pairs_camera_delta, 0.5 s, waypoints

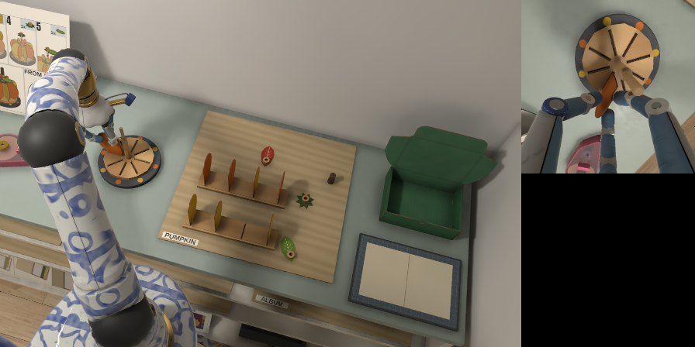R -387 -93 1257, 4 52 85, -27 83 -49, 18, tips 0 -17 146, 15 8 147, -15 8 146. Base. Camera 1145, 7 -53 -85

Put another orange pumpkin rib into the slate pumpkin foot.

position x=+1 y=-23 z=-37 rotation rx=+0.0 ry=+0.3 rz=+0.5 grip=+11 thumb thumb_x=+0 thumb_y=-5 thumb_z=+0 index index_x=+4 index_y=+3 index_z=+0 middle middle_x=-5 middle_y=+2 middle_z=+0 | base forward=+0 left=+0 turn_left=+0.0
